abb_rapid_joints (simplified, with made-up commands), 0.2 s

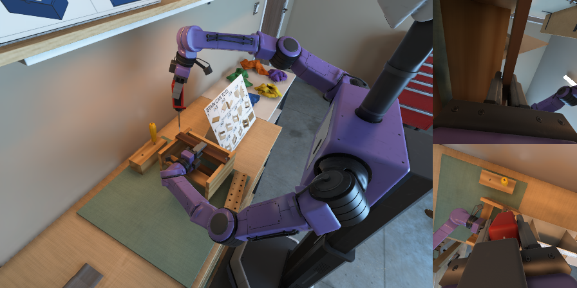R joints 111 -1 69 40 -35 -94 39, 669 -4 389, 23 12 -97, 46 -89 0, 46. L joints 44 24 119 57 125 81 -41, 538 2 156, -10 -99 -1, 0 -1 100, 16. Torso joints 847. Base. Camera 218 633 874, 27 -66 -70, -89 -45 9
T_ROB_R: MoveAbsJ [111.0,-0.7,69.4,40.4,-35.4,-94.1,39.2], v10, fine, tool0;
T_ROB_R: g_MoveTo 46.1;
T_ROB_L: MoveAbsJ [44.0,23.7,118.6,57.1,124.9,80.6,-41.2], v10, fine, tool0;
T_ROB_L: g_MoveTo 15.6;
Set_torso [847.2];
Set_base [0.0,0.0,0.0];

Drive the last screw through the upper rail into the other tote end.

T_ROB_R: MoveAbsJ [110.9,-1.1,69.3,39.8,-35.6,-94.0,39.0], v20, fine, tool0;
T_ROB_R: g_MoveTo 36.2;
T_ROB_L: MoveAbsJ [44.1,23.2,118.3,56.1,124.5,81.1,-42.0], v20, fine, tool0;
T_ROB_L: g_MoveTo 0.0;
